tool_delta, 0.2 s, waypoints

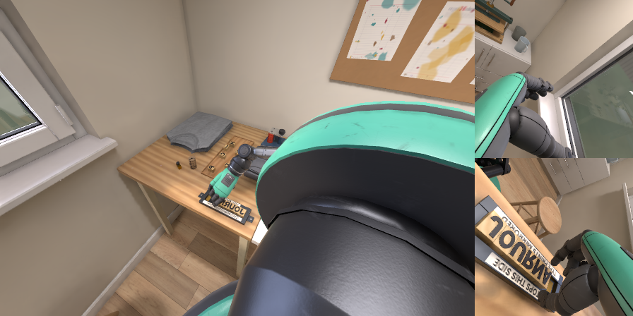R -56 565 375, -36 92 19, -47 0 -88, 25, tips 15 19 124, 15 75 126, 6 44 73, -9 40 64, -22 40 57. L -533 -18 -235, -89 24 38, 36 -14 92, 96, tips 15 12 123, 21 -106 124, 4 -106 125, -13 -107 122, -28 -104 102. Base. Head -52 42. Camera 607, 2 68 73, 100 -3 0

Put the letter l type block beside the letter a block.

R488490485505504511501t500500500i500500500m500500501r500500501l500500502 L500500500 B500500500
